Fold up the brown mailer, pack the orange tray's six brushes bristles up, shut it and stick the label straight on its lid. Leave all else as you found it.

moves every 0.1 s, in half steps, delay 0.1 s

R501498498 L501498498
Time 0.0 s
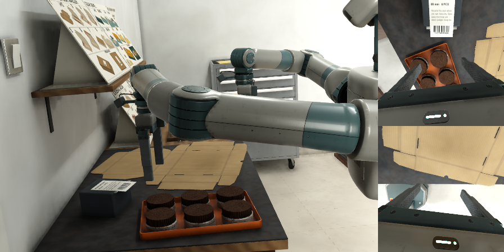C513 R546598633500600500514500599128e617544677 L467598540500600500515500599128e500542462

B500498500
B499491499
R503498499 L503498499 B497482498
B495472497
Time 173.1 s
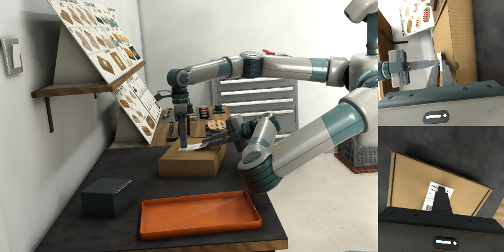C513 R486613649500600499502501600000e561542691 L506609644415530544531595494008e542602534

L536496494
L549498489
L552500490
L538510493
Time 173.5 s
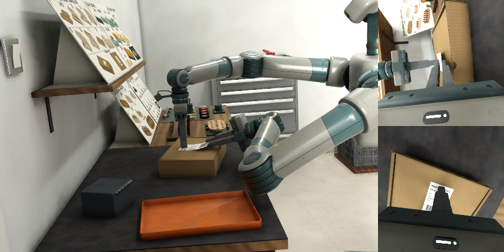C513 R486613649499600499502501600000e561542691 L511609643415530544531595494008e542603535

R506510501 L523520497
R524510495 L509518500
R545510491
R567512486e511488544
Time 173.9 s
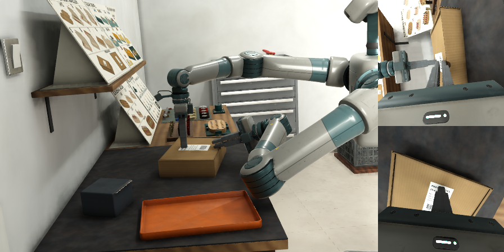C513 R487613648499600500502500600000e561541694 L515610642415529544530595495007e544606535

R577512484
R580512483
R577512484
R577512484
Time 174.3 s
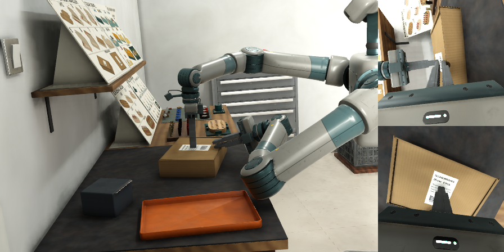C513 R498613646498600500502500600000e564537702 L516610642415529544530595494007e544606535

R574512485
R558510488
hold
hold
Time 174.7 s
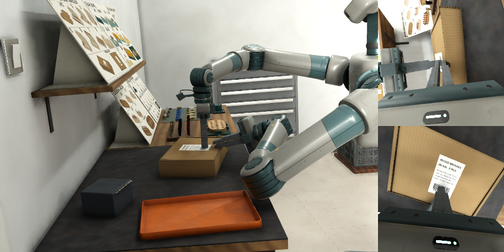C513 R507613644498600500501500600000e566536706 L516610642415529544530595494007e544606535

hold
R509510500
hold
hold
R488478512e499492488 L491490496e492482492
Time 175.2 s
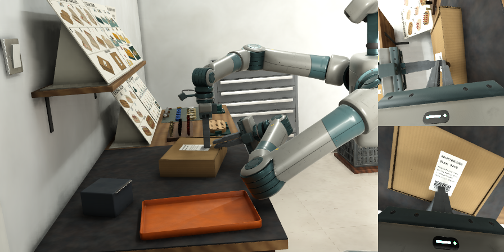C513 R508613644498600499502501600000e566536707 L516610642415529544530595494007e544606535

R469448526e500480485 L481472488e488466484
R461426549 L462456466496500489500
R469424565 L452450446495500481500
R486436581 L442448424495500476500
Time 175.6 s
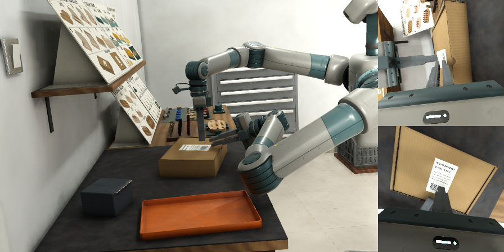C513 R503604650500600499501501600000e567532707 L510605638417534543535593493008e542599530

R495446587 L437450414494500473500
R506454586 L430452406494500473500
R512460582e527482547 L426454404493500475500
R521464577 L424458404495500476500
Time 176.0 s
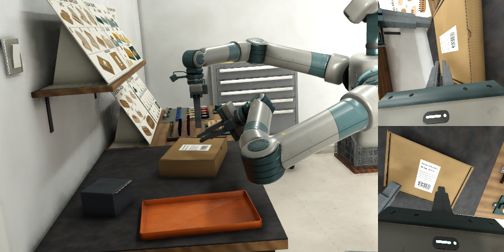C513 R502596665500600499502501600000e572529716 L499597622423548542549587490008e543585512

R525466572502500501540 L424460404495500476540
R527468568500500500540 L424460405495500476540e528434427
R527470564500500500540 L428462410496500479540e526442441
R519478546501500498540 L451474437498500484532e518458460
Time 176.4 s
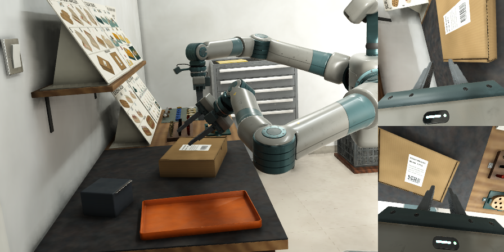C513 R506591676499600499501501600054e576526723 L487592607430559540559579487062e547576501

R512490523501500498540 L477486468e509480480
R504498506501500498520 L495494491e501496498
R501498503500500500500
hold
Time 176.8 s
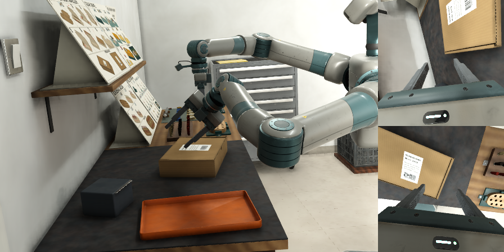C513 R507589680500600499501501600100e579525727 L482589601433563540564576487080e549570496

hold
hold
hold
L502500501
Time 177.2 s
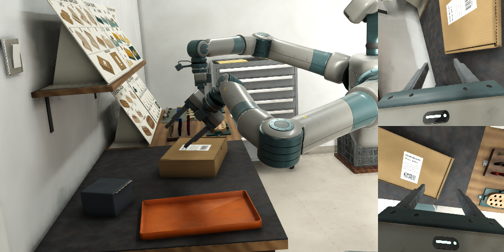C513 R507589680500600499501501600100e579525727 L482589601433563540564576487080e549570496

hold
L502500501
hold
hold
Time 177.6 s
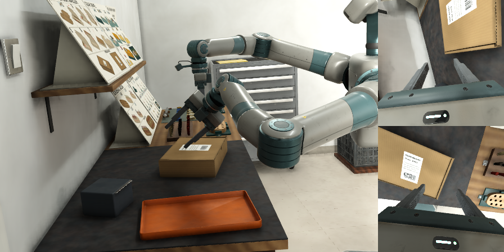C513 R507589680500600499501501600100e579525727 L482589601433563540564576487080e549571496

hold
hold
hold
hold
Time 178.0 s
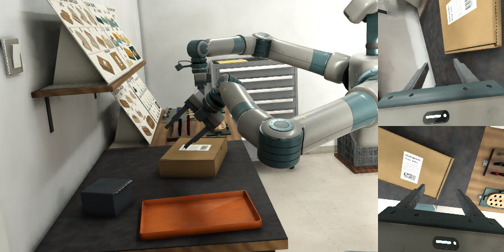C513 R507589680500600499501501600100e579525727 L482589601433563540564576487080e549571496

done
